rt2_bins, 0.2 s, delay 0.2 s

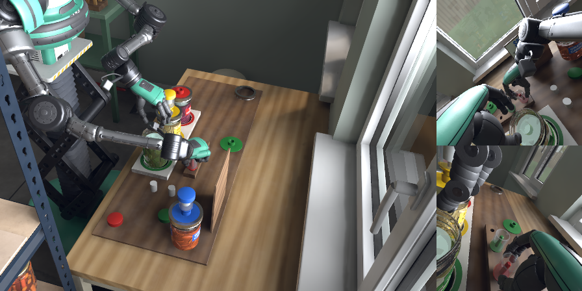R 546 -161 69, -10 24 -97, 50 85 16, 28, tips 15 26 124, 24 69 125, 6 69 125, -10 40 62, -21 40 56. L 414 -151 184, 8 -1 -100, -100 0 -8, 40, tips 14 -20 124, 24 -75 125, 6 -75 125, -10 -41 60, -22 -41 54. Base. Camera 806 -1078 963, -14 74 -65, 97 25 7

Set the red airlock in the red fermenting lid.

0 128 128 131 128 128 128 220 128 128 128 128 128 128 128 129 128 128 128 127 128 128 127 140 157 146 129 129 132 5 128 137 128 128 121 128 128 119 128 128 128 129 128 128 129 128 128 128
